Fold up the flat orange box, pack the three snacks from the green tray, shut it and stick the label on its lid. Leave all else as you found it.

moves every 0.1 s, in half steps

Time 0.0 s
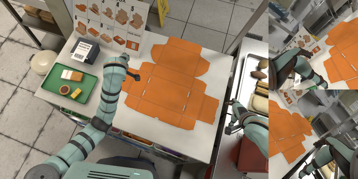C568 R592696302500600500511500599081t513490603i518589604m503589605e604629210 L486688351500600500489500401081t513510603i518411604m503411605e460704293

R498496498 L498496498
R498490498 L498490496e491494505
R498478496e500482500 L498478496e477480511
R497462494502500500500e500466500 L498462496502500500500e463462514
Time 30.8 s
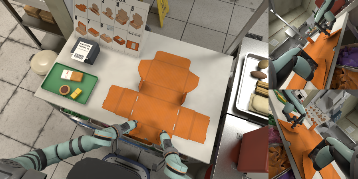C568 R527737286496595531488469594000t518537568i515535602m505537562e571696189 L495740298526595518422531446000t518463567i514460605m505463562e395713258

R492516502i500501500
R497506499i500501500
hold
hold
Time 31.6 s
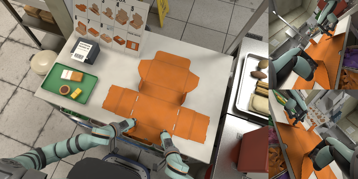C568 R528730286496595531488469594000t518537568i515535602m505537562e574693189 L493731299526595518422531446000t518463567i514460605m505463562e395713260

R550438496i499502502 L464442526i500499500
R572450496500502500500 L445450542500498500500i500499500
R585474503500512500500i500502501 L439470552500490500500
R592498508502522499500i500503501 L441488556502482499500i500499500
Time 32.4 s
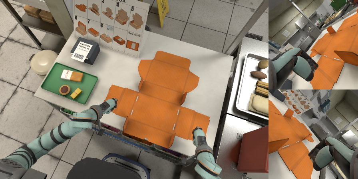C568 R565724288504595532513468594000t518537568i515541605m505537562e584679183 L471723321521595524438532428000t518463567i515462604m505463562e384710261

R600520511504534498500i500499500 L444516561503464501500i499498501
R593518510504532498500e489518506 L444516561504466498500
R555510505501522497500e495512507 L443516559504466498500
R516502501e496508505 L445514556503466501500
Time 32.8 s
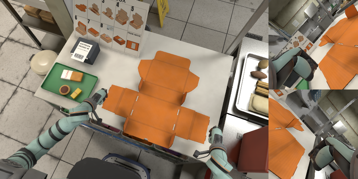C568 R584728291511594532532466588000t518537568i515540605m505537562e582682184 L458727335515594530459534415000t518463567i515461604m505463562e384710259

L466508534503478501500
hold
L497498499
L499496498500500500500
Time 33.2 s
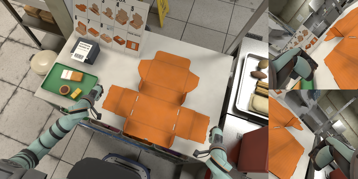C568 R584728291512594532533466588000t518537568i515540605m505537562e582682184 L454728339512594532467534412000t518463567i515461604m505463562e385711258

hold
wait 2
L499498498
R498496501
R498494501 L500498500
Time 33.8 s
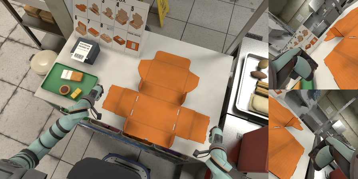C568 R584728291512594532533466588000t518537568i515540605m505537562e582683184 L454728339512594532467534412000t518463567i515461604m505463562e386711258

hold
hold
hold
R507522501500498500500 L496524500500498500500
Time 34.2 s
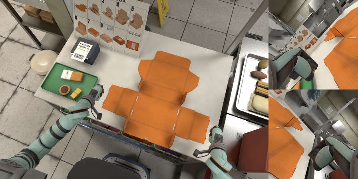C568 R584729291512594532533466588000t518537568i515540605m505537562e582682184 L454729340512594532467534412000t518463567i515461604m505463562e386711258

R515548503 L493550499
R515550503 L495552498500498500500
R509540504502498499500 L497542499
R501532502 L501530497
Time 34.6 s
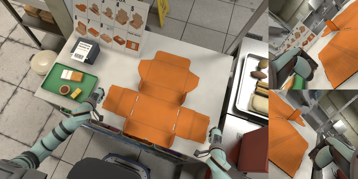C568 R587740292512594532531466589000t518537568i515540605m505537562e579687186 L454740340511594532468534411000t518463567i515461604m505463562e386712256

R496522500 L504522495
R489510501 L506510495
R486500503501500502500i500501500 L511500494499500498500
R486496503502502508500 L509494495498500492500
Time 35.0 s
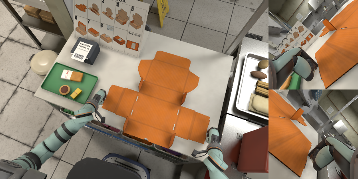C568 R586742293511594533531466589000t518537568i515540605m505537562e577689187 L456742339512594532468534411000t518463567i515461604m505463562e388712255

R490490503503504514500i499500500 L505488497496500484500
R495484503507506521500i499502501 L502484499492500477500i500499500
R496480500509508527500 L501482497490500472500
R493480499510508528500 L501480497490500472500i500499500e479492507
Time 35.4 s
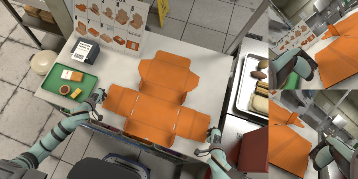C568 R585740293497593537542468585000t518537568i514543605m505537562e578688186 L456739339528592526475534409000t518463567i514460605m505463562e385712255

R491478500509506527500i500499500 L503480496491500473500i500498501e480492508
R490476503508506528500i500498499 L507478496491500473500
R487474505507508530500i500496499 L511476494490500472500
R482474505507508530500i500497499 L515474494490502472500i500502499
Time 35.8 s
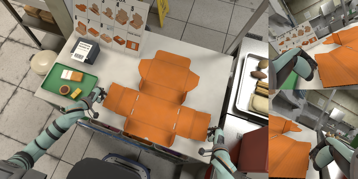C568 R583734293480588543553473580000t518537568i514545606m505537562e580685185 L458734338546586520482531407000t518463567i514456606m505463562e381710256

R477474508508506528500i500496499 L520474492491502473500
R472474510506502520500 L527476491495500482500
R468478512503500510500i501494498 L528480490497500490500
R464484514500500504500i501492498 L533484490
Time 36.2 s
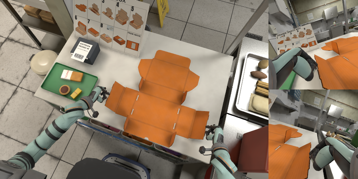C568 R579728295472584547558476578000t518537568i513546606m505537562e581684184 L462728336556581518486530406000t518463567i514457605m505463562e382710256

R463490515 L536490488i501503499
R461496516i501491497e490516512 L536496488498502501500
R463502515i502491497e490516512 L535500489i501503499
R473508509i502490497 L523506492i500504499
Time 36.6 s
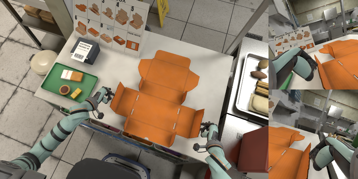C568 R572725297472583547558476578000t518537568i514545606m505537562e579687185 L469726334556581518486531406000t518463567i515457605m505463562e388712255

R487514505i502490497
Ri501489496
Ri501487495 Li501506498
Ri502486495 Li501507497
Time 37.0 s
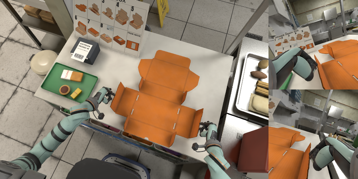C568 R572725298472583548558475578000t518537568i514544606m505537562e579688186 L469725334556581518485531406000t518463567i514456606m505463562e388712255

R502510499 L501504502498502505500i501508497
R513496495496500502500i502485494 L492490506501502515500i501507497
R524488490501506506500i500489495 L494476505507508521500i502511495
R527490486508516511500i500493497 L509468500508520520500i501505498
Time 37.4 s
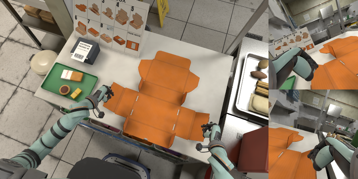C568 R575724297470583548560477577000t518537568i517532602m505537562e580686184 L468724335549585518480531407000t518463567i515464602m505463562e387712258

R527498482513522516500i499501500 L519470493507528519500i500499501
R525504483515524519500i499503501 L522472491506530520500i499496502
R525506483515524519500i499503502 L523472492505532518500
R525506483514526518500i499505502 L523472492507532517500i499497501
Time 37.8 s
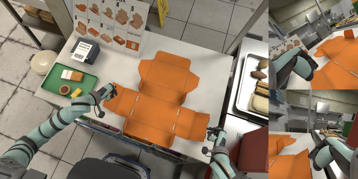C568 R582725293469572563577480561000t518537568i515535602m505537562e573692179 L473717333539591512453531418000t518463567i515462603m505463562e385706271

R526506484515526517500 L525474492507530517500i499497501
R526506484515526517500i499504502 L527476491505530518500
R519504485512520514500i500501501 L531480491504532516500
R509502491506510508500i500501501 L538486487503532514500
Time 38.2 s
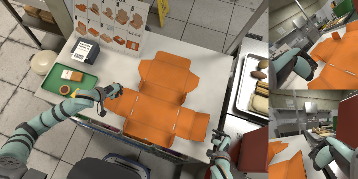C568 R587726291472562573587485547000t518537568i515539604m505537562e563699176 L479714332530595509434527430000t518463567i514460604m505463562e386700283

Ri500501500 L544492486502534512500
L547494487501534511500
L546494485501534511500
L548494484502534512500
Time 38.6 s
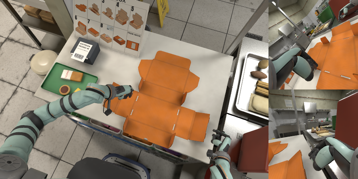C568 R587727291472561574588485545000t518537568i515540604m505537562e562700176 L491713328521598503414520453000t518463567i514460604m505463562e392694294

L548494484502532512500
L548494484501532511500
L546494485501534511500
L546494485502534512500
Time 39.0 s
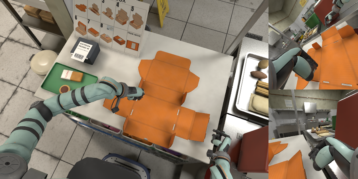C568 R587727291472561574588485545000t518537568i515540604m505537562e562700176 L501712325512599501403512477000t518463567i514460604m505463562e403688302

L548494484502532512500
L547494482501532511500
L547498482501532511500
R497496499 L550506483501528511500
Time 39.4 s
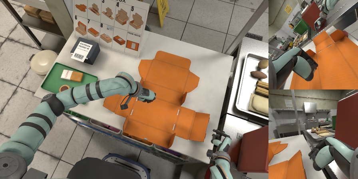C568 R587727291472561574588485545000t518537568i515540604m505537562e562700176 L512713322503600500400503501000t518463567i514460604m505463562e416681307

L555522480502520508500
L562544477502510504500
L556560478
L531568486
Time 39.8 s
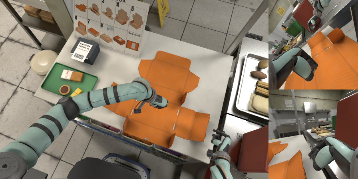C568 R587727291472561574588485545000t518537568i515540604m505537562e562700176 L525724317499600500400499509000t518463567i514460604m505463562e431681304

L511572492
L503574496
L501564497
L499544498
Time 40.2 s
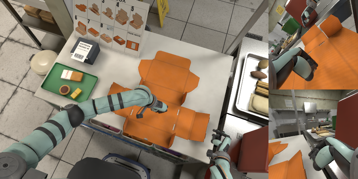C568 R587727291472561574588485545000t518537568i515540604m505537562e562700176 L526739317500600500400500508000t518463567i514460604m505463562e434687298

L497528499
L497524499
L497518499
Li499497501
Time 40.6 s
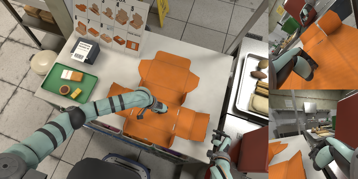C568 R587727291472561574588485545000t518537568i515540604m505537562e562700176 L527741317501600500400501508000t518463567i515462603m505463562e436687297

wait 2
L492516497i499496502
R498500501
R496520500
R493544499500502500500
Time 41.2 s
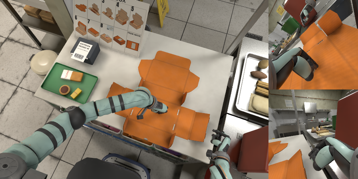C568 R587729291472561574588485545000t518537568i515540604m505537562e561701176 L527742317501600500400501508000t518463567i515463603m505463562e436687297

R491556500 Li499495502
R488554502 Li499494502
R484540504 Li499493502
R479524507
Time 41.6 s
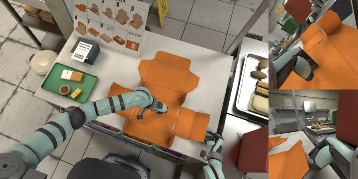C568 R584740291473561574588485545000t518537568i515540604m505537562e556705179 L527742317501600500400501508000t518463567i515463603m505463562e436688297

R472512510 Li499494502
R470502511 Li499491503
R467498510
R465496511
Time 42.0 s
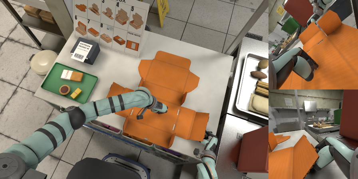C568 R578742294473561574588485545000t518537568i515540604m505537562e550708181 L527741317501600500400501508000t518463567i515463604m505463562e436688297

R466496513 Li498490503
R468498512
R470496511e480508506
R470496511 Li498489503
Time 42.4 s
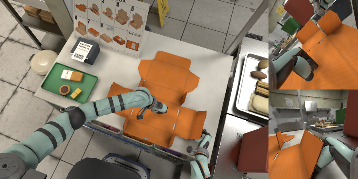C568 R572742296473561574588485545000t518537568i515540604m505537562e544711182 L527741317501600500400501508000t518463567i515462604m505463562e436687297

R473492509
R477488508 Li498488503
R478482509
R474476511i499503501
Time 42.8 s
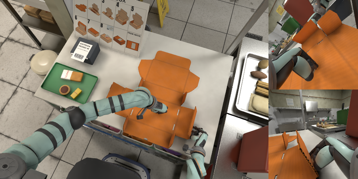C568 R567740297472561574588485545000t518538567i514542605m505537562e541712183 L527742317500600501400500508000t518463567i515463604m505463562e436687297

R468472512i500498500 Li498488503
R462470518t500498501i501496499
R458474520i501494498
R455480521
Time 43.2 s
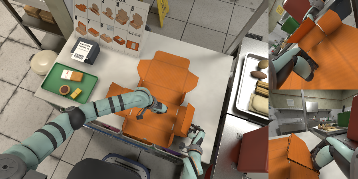C568 R562733299473561574588485545000t518540566i514545606m505537562e537713184 L526742317500600501400500508000t518463568i515465603m505463562e435688297

R454486524i501493498
R452494525t499495503i502490497e471510518 Li498485504
R449502527t498494503i502490497e480508517 Li498484504
R453510527t498493503i501492498e482506516
